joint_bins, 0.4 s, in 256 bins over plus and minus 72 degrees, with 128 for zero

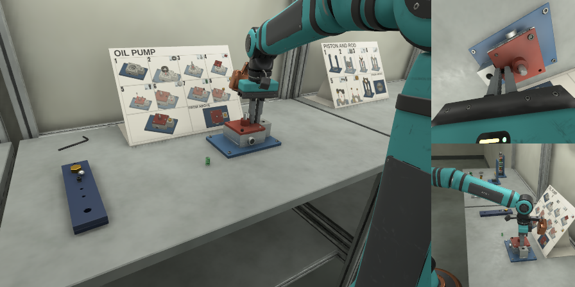R joints 38 2 104 1 74 -5, 541 -370 76, 0 1 -100, 54 84 1, 9. Camera 120 297 375, 59 -67 -45, -74 -67 3

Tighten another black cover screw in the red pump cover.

128 128 128 128 128 213 0
